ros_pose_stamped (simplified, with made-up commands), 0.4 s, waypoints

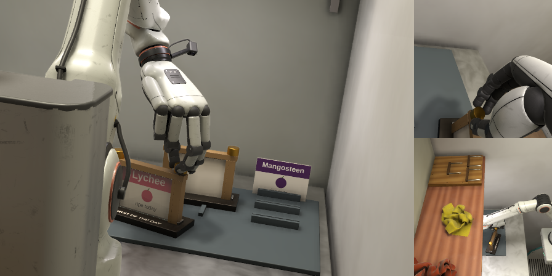R 561 -61 151, -2 -4 -100, -72 -70 4, 17, tips 22 47 176, 33 87 177, 9 84 177, -14 61 79, -31 59 72. Base. Camera -702 -247 563, 96 11 -27, 14 -98 12
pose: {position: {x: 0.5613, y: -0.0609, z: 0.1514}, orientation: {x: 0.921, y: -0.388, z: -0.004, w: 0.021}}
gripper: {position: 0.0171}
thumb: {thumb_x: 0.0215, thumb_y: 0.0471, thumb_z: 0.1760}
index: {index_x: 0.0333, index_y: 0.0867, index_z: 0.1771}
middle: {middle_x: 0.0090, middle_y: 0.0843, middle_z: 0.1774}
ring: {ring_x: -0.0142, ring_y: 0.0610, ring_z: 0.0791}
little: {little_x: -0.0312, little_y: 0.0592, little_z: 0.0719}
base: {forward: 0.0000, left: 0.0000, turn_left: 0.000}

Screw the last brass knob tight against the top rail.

pose: {position: {x: 0.5623, y: -0.0631, z: 0.1516}, orientation: {x: 0.688, y: -0.725, z: -0.014, w: 0.013}}
gripper: {position: 0.0026}
thumb: {thumb_x: 0.0221, thumb_y: 0.0603, thumb_z: 0.1720}
index: {index_x: 0.0324, index_y: 0.0813, index_z: 0.1757}
middle: {middle_x: 0.0090, middle_y: 0.0795, middle_z: 0.1748}
ring: {ring_x: -0.0144, ring_y: 0.0614, ring_z: 0.0788}
little: {little_x: -0.0305, little_y: 0.0592, little_z: 0.0719}
base: {forward: -0.0003, left: 0.0001, turn_left: 0.000}
